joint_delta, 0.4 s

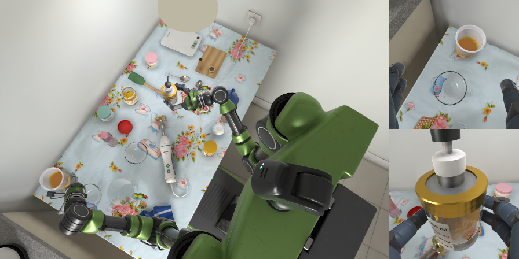R joints 21 -12 130 68 -82 45, 538 -213 239, 92 16 -34, 17 -99 0, 64, tips 0 -40 145, 12 41 146, -12 41 146. L joints 24 15 123 37 -97 102, 586 381 258, 50 28 -82, 50 -87 0, 126, tips 0 75 146, 12 -74 146, -12 -74 147. Torso joints 584. Base. Camera 179 137 1264, 16 -26 -95, -80 -60 3

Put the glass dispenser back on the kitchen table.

R354501499427604552485t500539488i500467493m500468493 Lt500500500i500501500m500500500 B500500500
